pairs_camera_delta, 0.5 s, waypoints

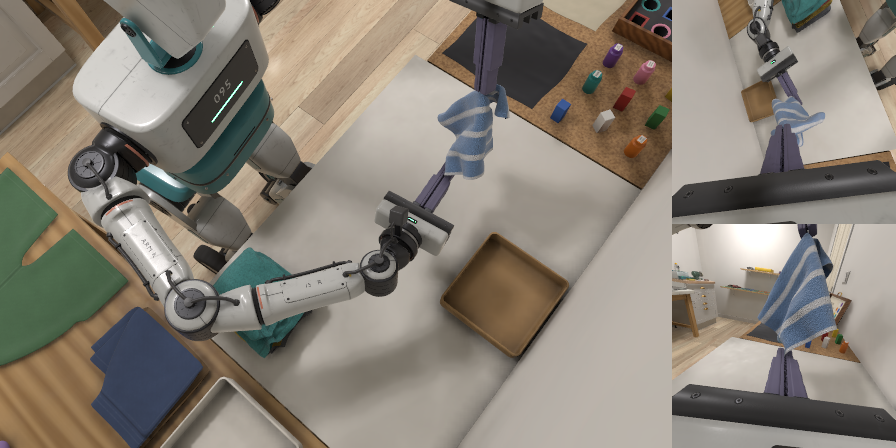R 211 -100 1001, 54 -70 46, 84 48 -26, 2. L 232 -219 832, 11 69 72, -57 -55 61, 2. Base. Camera 1065, -10 -35 -93

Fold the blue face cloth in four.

R: position x=-45 y=+27 z=-46 rotation rx=-5.3 ry=-2.8 rz=+3.9 grip=+1 | L: position x=+6 y=-3 z=+18 rotation rx=-0.3 ry=-6.2 rz=+1.2 grip=-1 | base forward=+0 left=+0 turn_left=+0.0
